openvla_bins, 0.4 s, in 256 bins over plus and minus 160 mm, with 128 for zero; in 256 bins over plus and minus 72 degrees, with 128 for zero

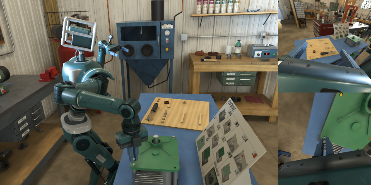R -22 251 793, 5 93 36, 88 -21 42, 9. L -126 -299 1554, 79 41 -46, -61 42 -67, 110. Base. Camera 682, -4 -93 -37

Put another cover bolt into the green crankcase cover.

128 135 131 128 128 128 0 128 128 128 128 128 128 255 128 128 128
